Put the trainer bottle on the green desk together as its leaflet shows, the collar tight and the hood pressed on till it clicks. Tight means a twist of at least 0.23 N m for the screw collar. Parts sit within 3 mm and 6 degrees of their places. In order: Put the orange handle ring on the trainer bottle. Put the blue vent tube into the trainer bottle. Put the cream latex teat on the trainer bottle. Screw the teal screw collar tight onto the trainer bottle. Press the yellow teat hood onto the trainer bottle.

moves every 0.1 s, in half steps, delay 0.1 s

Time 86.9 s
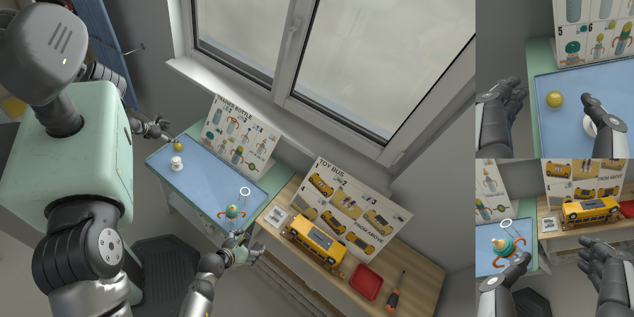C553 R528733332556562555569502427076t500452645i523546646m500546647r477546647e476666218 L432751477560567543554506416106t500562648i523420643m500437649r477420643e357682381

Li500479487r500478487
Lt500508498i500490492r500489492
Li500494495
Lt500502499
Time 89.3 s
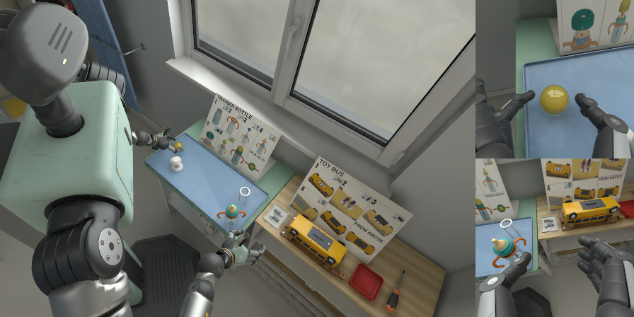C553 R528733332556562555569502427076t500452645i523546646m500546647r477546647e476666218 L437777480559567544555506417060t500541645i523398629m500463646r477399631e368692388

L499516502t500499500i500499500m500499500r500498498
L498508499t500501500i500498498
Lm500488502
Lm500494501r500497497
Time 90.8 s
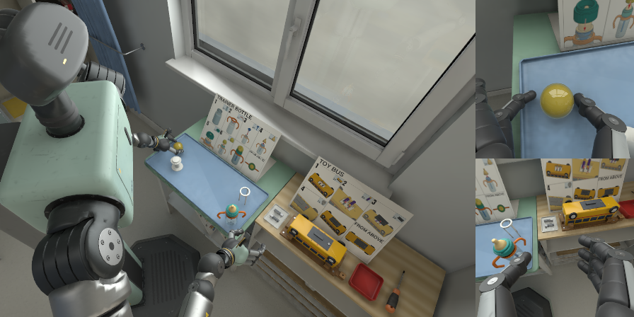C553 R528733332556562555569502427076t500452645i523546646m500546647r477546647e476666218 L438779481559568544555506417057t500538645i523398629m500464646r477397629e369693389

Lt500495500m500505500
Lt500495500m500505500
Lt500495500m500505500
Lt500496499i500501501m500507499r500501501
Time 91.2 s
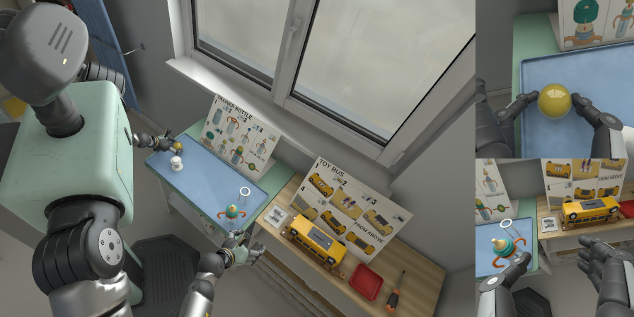C553 R528733332556562555569502427076t500452645i523546646m500546647r477546647e476666218 L438779481559568544555506417048t500533645i523398629m500468647r477397629e369693389

Lt500489497i500504504m500518495r500505504
Lt500482495i500506505m500529490r500506505
Lt500481495i500506505m500529490r500506505
Lt500480495i500506505m500530490r500506505
Li500506505r500506505
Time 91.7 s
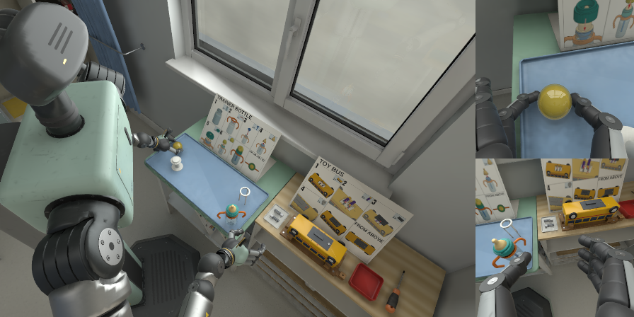C553 R528733332556562555569502427076t500452645i523546646m500546647r477546647e476666218 L438779481559568544555506417044t500532644i523403634m500470646r477403634e369693389

Li500507505r500507505
Lr500506504
hold
L498488499i500504502r500504502
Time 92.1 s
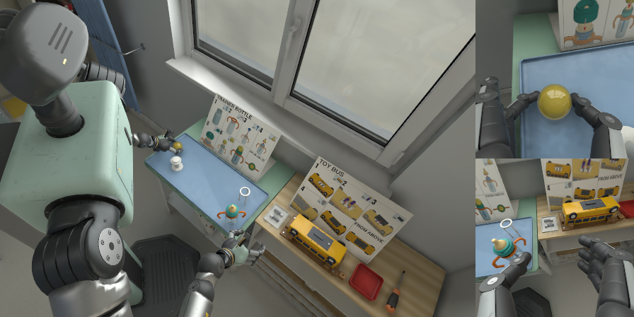C553 R528733332556562555569502427076t500452645i523546646m500546647r477546647e476666218 L438779481559568544555506417044t500532645i523411640m500470646r477411640e369693389

L498474499i500504502r500504502
L498450499i500505503r500504502
L500426500i500505503r500505502
L500408500498504499500
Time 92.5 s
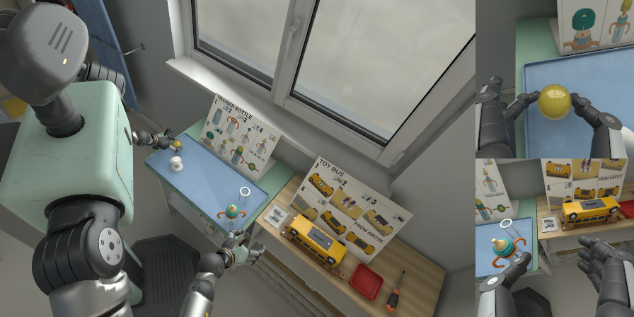C553 R528733332556562555569502427076t500452645i523546646m500546647r477546647e476666218 L437771481559568544555506417044t500532645i523415642m500470646r477416642e365690386

L500400500498508499500i500502501r500505502
L505398493500512500500
L513404483501516498500
L524412466501518498500
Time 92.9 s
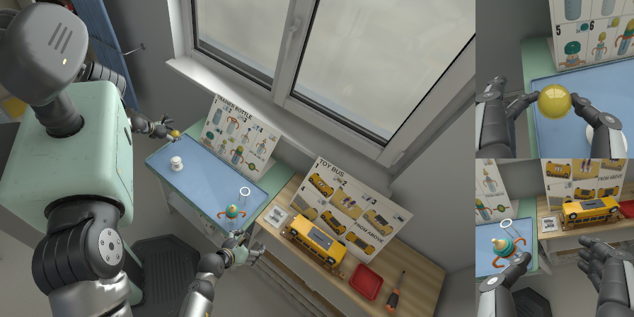C553 R528733332556562555569502427076t500452645i523546646m500546647r477546647e476666218 L439750479562568540549506413044t500532645i523418644m500470646r477421644e357684387

L534424449500520500500
L546446434498518499500
L552466424499518497500
L556482419501518498500
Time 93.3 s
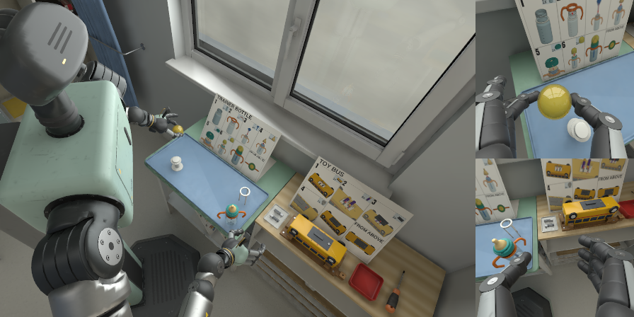C553 R528733332556562555569502427076t500452645i523546646m500546647r477546647e476666218 L447735467567568531537505407044t500532645i523418644m500470646r477421644e354680385

L556492419500518500500
L557496417498518499500
L556500419498518499500
L557500417501518498500
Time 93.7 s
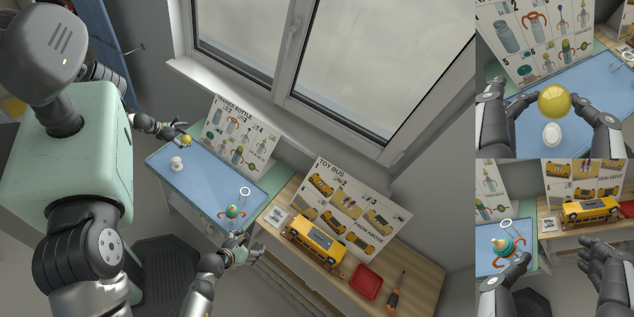C553 R528733332556562555569502427076t500452645i523546646m500546647r477546647e476666218 L460734449570568521524505403044t500532645i523418644m500470646r477421644e357682379

L555500416500518500500
L557498417498518499500
L556498419498518499500e520510482
L556498419500518500500e508506497
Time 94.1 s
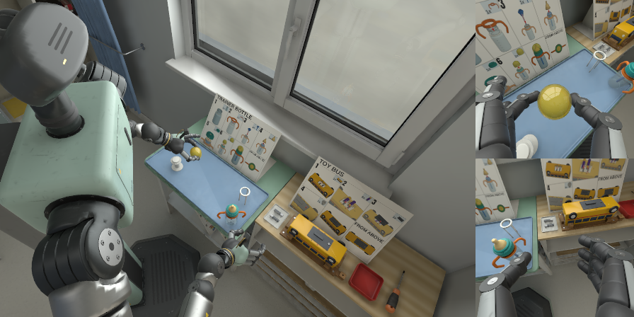C553 R528733332556562555569502427076t500452645i523546646m500546647r477546647e476666218 L473734430573568512511505401044t500532645i523418644m500470646r477421644e363685373

L555500416500518500500e508508501
L555500416500518500500e509510505
L555498418498518499500e516514504
L555498416498518499500e517516511
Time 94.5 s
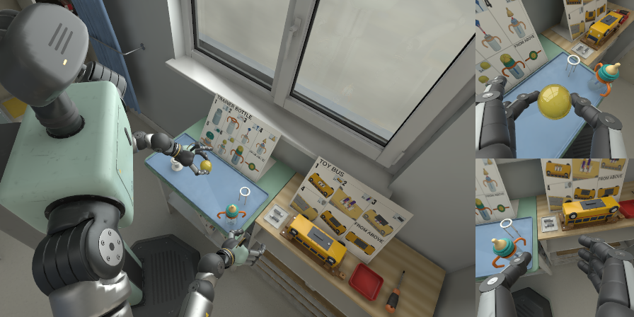C553 R528733332556562555569502427076t500452645i523546646m500546647r477546647e476666218 L486734411574568502497505400044t500532645i523418644m500470646r477421644e365687373

L556500419500516500500e522520508
L555500418500518500500e527524514
L557498417498518499500e534526513
L555500418500516500500e536526518
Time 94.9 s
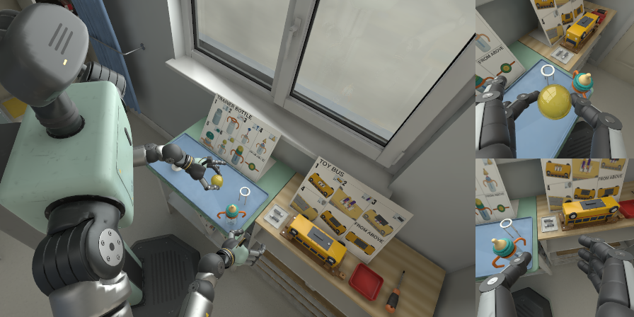C553 R528734332556562555569502427076t500452645i523546646m500546647r477546647e476666218 L499734393573568491484505401044t500532645i523418644m500470646r477421644e371692376

L555502416500514500500e541526511
L545520432500510500500e535524522
L532548450e526518521
L514558475
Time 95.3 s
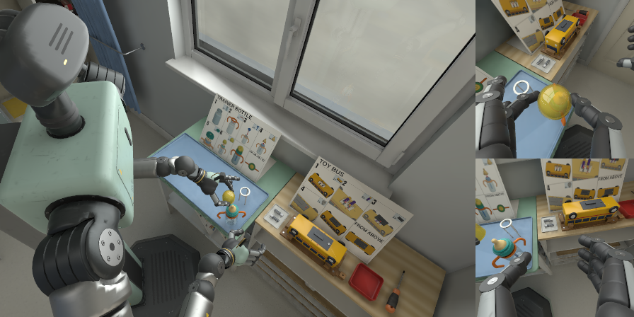C553 R528734332556562555569502427076t500452645i523546646m500546647r477546647e476666218 L510738376572568485475505403044t500532645i523418644m500470646r477421644e379697380

L503546493
L498526499
L497510501
hold
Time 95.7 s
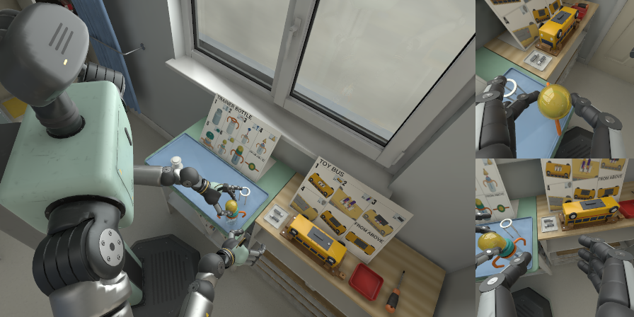C553 R528733332556562555569502427076t500452645i523546646m500546647r477546647e476666218 L512747374572568485476505403044t500532645i523418644m500470646r477421644e380697380

hold
hold
L501500503
L505502504497500501500
L507502505
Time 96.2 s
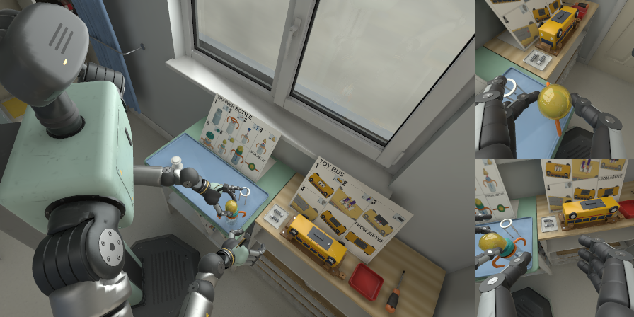C553 R528733332556562555569502427076t500452645i523546646m500546647r477546647e476666218 L512747374572568485475504403044t500532645i523418644m500470646r477421644e381698380

L505502504
L502504501498502499500
L500506500
L497506501
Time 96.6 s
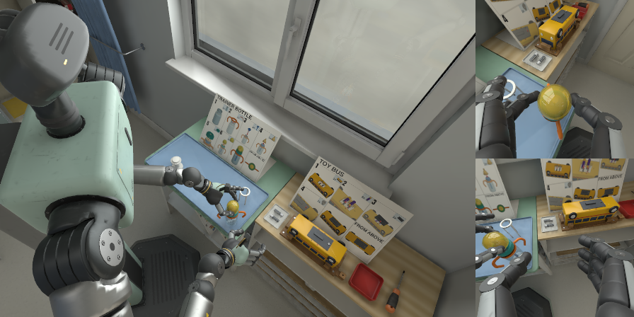C553 R528734332556562555569502427076t500452645i523546646m500546647r477546647e476666218 L513748374572568483475503403044t500532645i523418644m500470646r477421644e383699381

L497506501
L497506501
L497506501
L497508501
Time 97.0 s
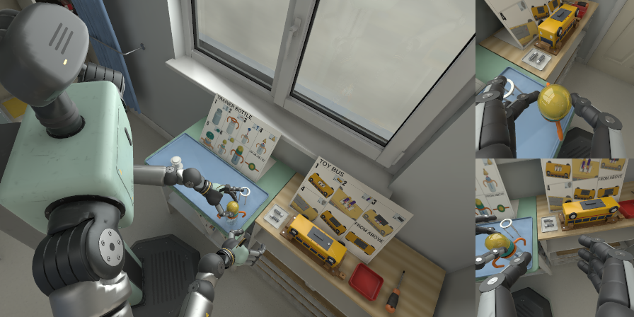C553 R528733332556562555569502427076t500452645i523546646m500546647r477546647e476666218 L513750374572568483475503403044t500532645i523418644m500470646r477421644e383699381

L497510501
L497512501
L497514503
L497514503
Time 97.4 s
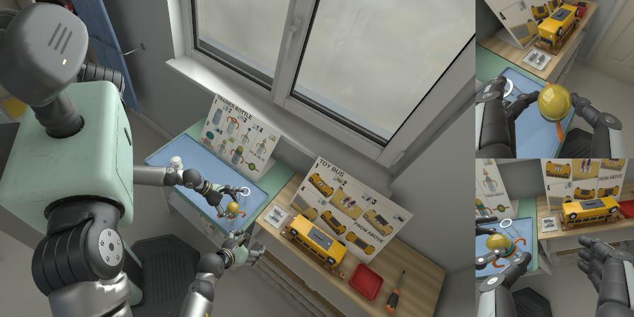C553 R528733332556562555569502427076t500452645i523546646m500546647r477546647e476666218 L514750374572567483475503403044t500532645i523418644m500470646r477421644e383699381

L497516503
L497518503
hold
L497508503
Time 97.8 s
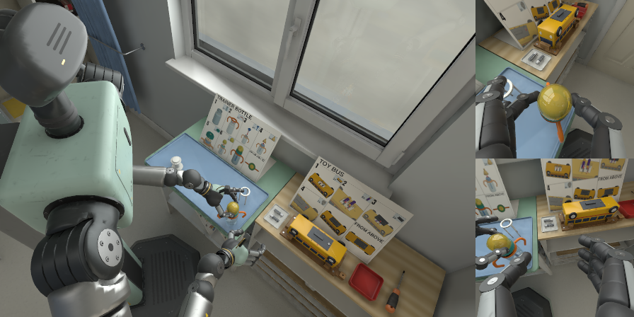C553 R528733332556562555569502427076t500452645i523546646m500546647r477546647e476666218 L514751374573567483475503403044t500532645i523418644m500470645r477421644e383699381

L497498503
L497496503
L497498501
hold
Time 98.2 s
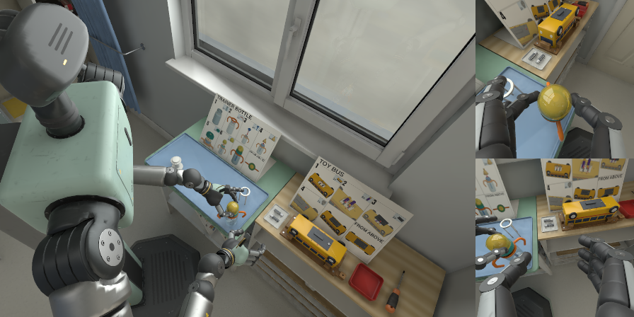C553 R528734332556562555569502427076t500452645i523546646m500546647r477546647e476666218 L513750374572568483475503403044t500532645i523418644m500470646r477421644e383699381

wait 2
Lt500485497i500501500m500522494
Lt500495499m500508499
Lt500501500i500499500m500500501
Li500499500m500499500
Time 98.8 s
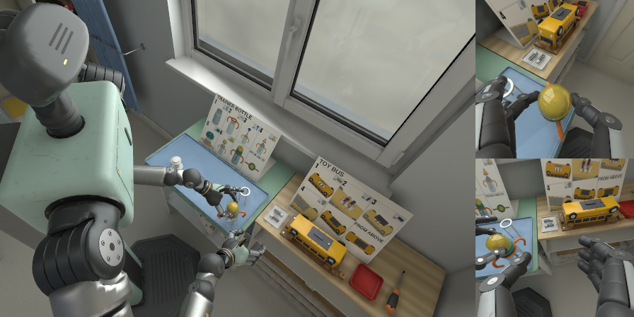C553 R528733332556562555569502427076t500452645i523546646m500546647r477546647e476666218 L513750374572568483475503403047t500533645i523419644m500469646r477421644e383699381

Lt500501500
Lm500500499
Lt500503500m500498500
Lt500507500i500493496m500493500r500492496
Lt500511500i500489493m500490500r500484491
Lt500508500i500489493m500492500r500484490
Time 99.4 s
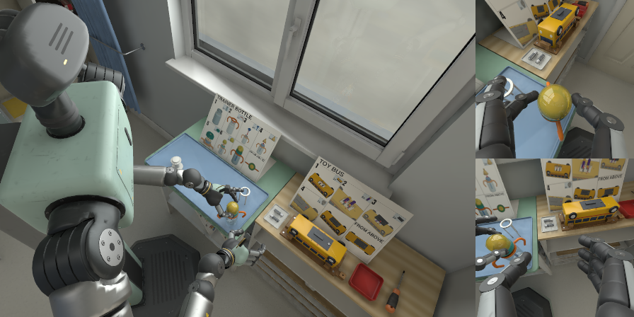C553 R528733332556562555569502427076t500452645i523546646m500546647r477546647e476666218 L513750374572568483475503403056t500538645i523415642m500464646r477417643e383699381

Li500490493r500486490
Li500490492r500491493
L497496501i500492493r500494495
L494486504i500494495r500496497
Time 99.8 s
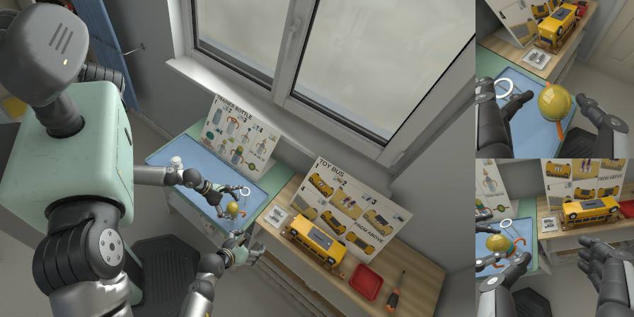C553 R528733332556562555569502427076t500452645i523546646m500546647r477546647e476666218 L513750374572568483475503403068t500544645i523402633m500458646r477401632e383699381

L489472507
L485452518
L481436533500498500500
L483434556498494499500
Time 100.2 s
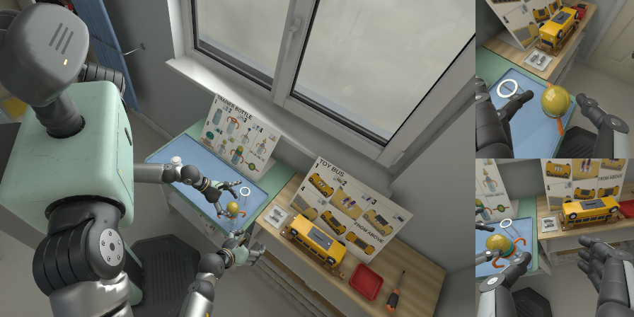C553 R528733332556562555569502427076t500452645i523546646m500546647r477546647e476666218 L511742377572568483475503403068t500544645i523397629m500458646r477398629e379697382

L489438573497490497500
L494450583498490495500
L498462591498488495500
L501470594498488495500
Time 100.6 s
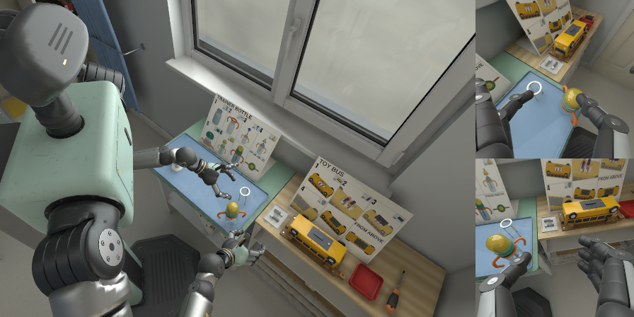C553 R528734332556562555569502427076t500452645i523546646m500546647r477546647e476666218 L509730393574566488482502402068t500544645i523397629m500458646r477398629e379698390

L501478594498488495500
L501496588498490495500
L500518575498490495500
L498526544
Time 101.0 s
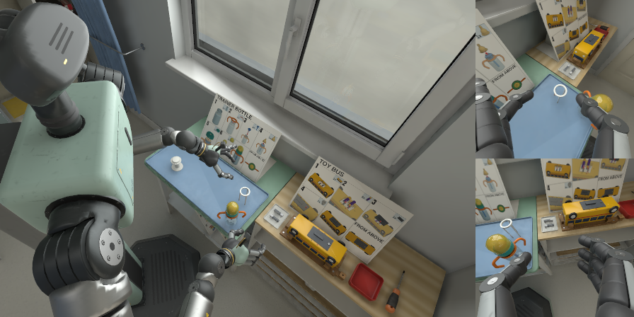C553 R528733332556562555569502427076t500452645i523546646m500546647r477546647e476666218 L510728413577563493491501400068t500544645i523397629m500458646r477398629e380699400

L497528518
L498516506
L497504501
hold
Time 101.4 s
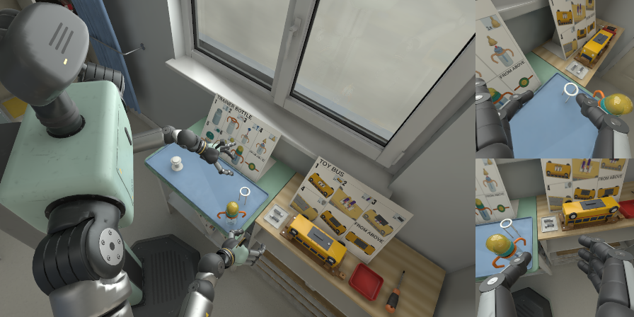C553 R528733332556562555569502427076t500452645i523546646m500546647r477546647e476666218 L510732417578562494492501400068t500544645i523397629m500458646r477398629e380699400

hold
hold
hold
hold
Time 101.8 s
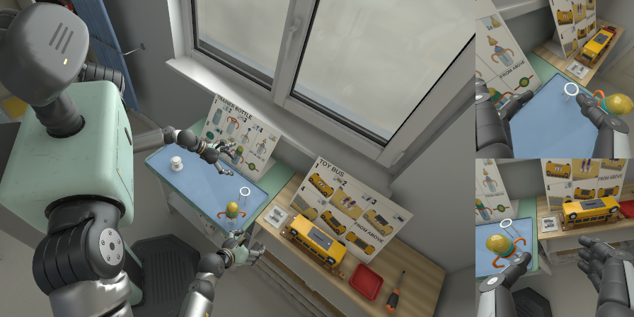C553 R528733332556562555569502427076t500452645i523546646m500546647r477546647e476666218 L510732417578562495493501400068t500544645i523397629m500458646r477398629e380699400

hold
hold
hold
hold
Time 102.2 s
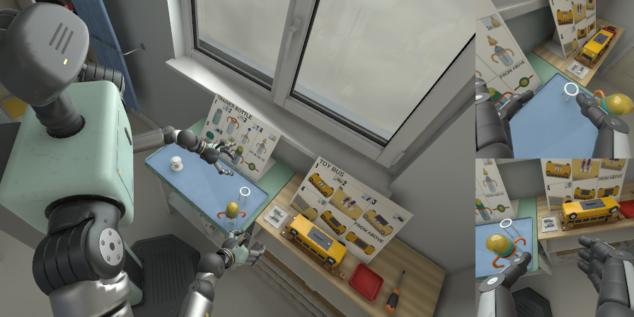C553 R528733332556562555569502427076t500452645i523546646m500546647r477546647e476666218 L510732417578562495493501400068t500544645i523397629m500458646r477398629e380699400

done
